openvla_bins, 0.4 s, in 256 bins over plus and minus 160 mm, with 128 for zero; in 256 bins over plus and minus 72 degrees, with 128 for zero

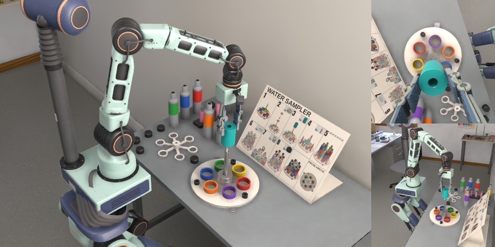R 155 12 1643, 0 81 59, -86 30 -41, 50. Base. Camera 1264, 0 -81 -59

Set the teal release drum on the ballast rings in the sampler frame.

127 140 139 128 128 128 75 128 128 128
